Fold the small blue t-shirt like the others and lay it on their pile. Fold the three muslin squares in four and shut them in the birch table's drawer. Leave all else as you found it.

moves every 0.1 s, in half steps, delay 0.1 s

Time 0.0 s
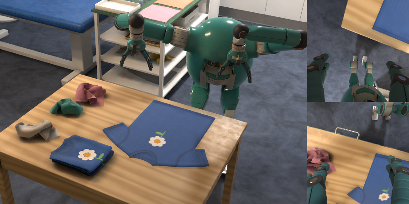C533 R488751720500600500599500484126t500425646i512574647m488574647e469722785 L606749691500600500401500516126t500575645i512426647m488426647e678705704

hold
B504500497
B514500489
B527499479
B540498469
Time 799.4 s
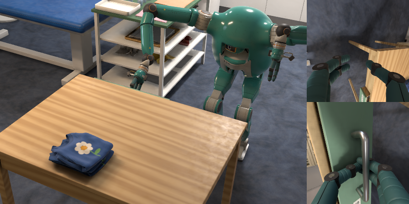C533 R481814752462554425525584548000t500500642i512506646m488506646e507730849 L656759709481591462459458419036t500527645i512474647m488474646e739720747

R495498488t500499501i500496498m500496498
R495498486m500495498
R495498486t500501500i500495498e499506494
R495498486i500494497m500494497e498510498
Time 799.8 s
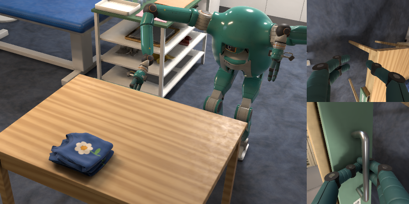C533 R480814751462554425525584548000t500500642i512506646m488506646e507731848 L656759709481591462459458419036t500527645i512474647m488474646e739720747

R495498484t500502499m500493497
R493498485t500498501i500497499m500497499
R493498485t500497501i500498499
R495498486e498512498
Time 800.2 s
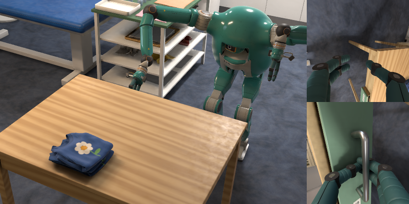C533 R479814748462554425525584548000t500500642i512506646m488506646e506732846 L656759709481591462459458419036t500527645i512474647m488474646e739720747

R495498486i500497499
R495498486t500499501m500496498
R495498486i500496498m500495498
R495498488t500500501i500495498e500506496
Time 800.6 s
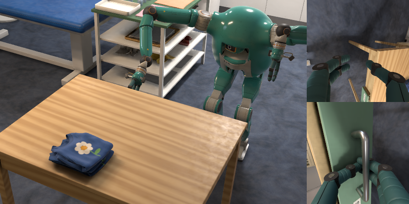C533 R478814746462554425524584548000t500500642i512506646m488506646e506734846 L656759709481591462459458419036t500527645i512474647m488474646e739720747

R495498488t500501500i500494498m500494498e500506496
R495498488m500493497
R495498488t500499500i500496498m500495498
R497498490t500497502i500498499m500497499
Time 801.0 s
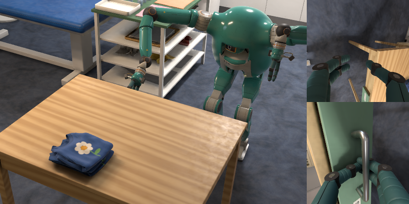C533 R477814745462553425524584548000t500500642i512506646m488506646e506735845 L656759709481591462459458419036t500527645i512474647m488474646e739720747

R497498490
R495498488
R495498488t500498501i500497499
R497498490t500499500i500495498m500495498
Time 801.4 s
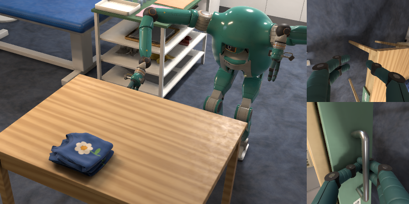C533 R476814743462553424524585548000t500500642i512506646m488506646e506735843 L656759709481591462459458419036t500527645i512474647m488474646e739720747

R497498490t500501500i500494498m500494498
R497498490
R497498490t500498502i500497499m500497499
R497498492t500498501i500496499m500496499
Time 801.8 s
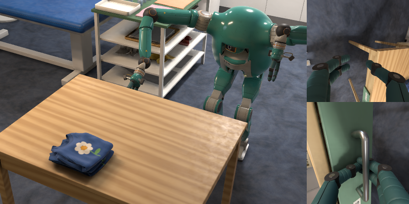C533 R476814742462554425524584548000t500500642i512506646m488506646e507735843 L656759709481591462459458419036t500527645i512474647m488474646e739720747

R497498490i500497499m500497499
R495498488
R495498486
R500500500
hold
Rm500496498
